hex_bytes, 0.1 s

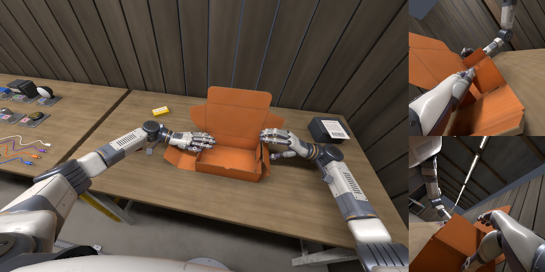R 232 474 368, -89 42 18, -42 -91 8, 96, tips 15 -14 122, 21 106 124, 4 106 125, -13 107 122, -28 101 104. L -33 585 423, 57 81 -13, -81 59 9, 27, tips 49 -105 74, 26 -141 100, 4 -153 102, -18 -145 97, -40 -124 84. Base. Camera 591, 0 74 67, 100 0 0

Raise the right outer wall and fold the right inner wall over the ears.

80282B81D7DC803800000800800800800800800800800800800800800800800800800800800800800800B768008008007FE81C81B800800800800800800800800800800800800
